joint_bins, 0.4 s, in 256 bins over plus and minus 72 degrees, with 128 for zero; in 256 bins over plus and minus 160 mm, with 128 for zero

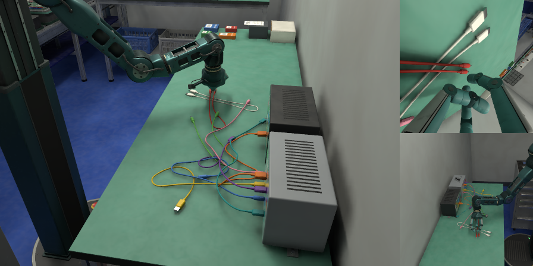R joints -27 33 74 6 -105 -66, 494 336 891, -6 71 -70, -6 69 72, 24, tips 0 30 107, 9 5 151, -19 11 152. Torso joints 690. Base. Camera 660 -893 1488, -15 82 -56, 98 18 -1

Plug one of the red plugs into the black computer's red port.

125 122 135 128 127 132 41 128 128 128 128 128 128 128 128 128 128 128 128 128
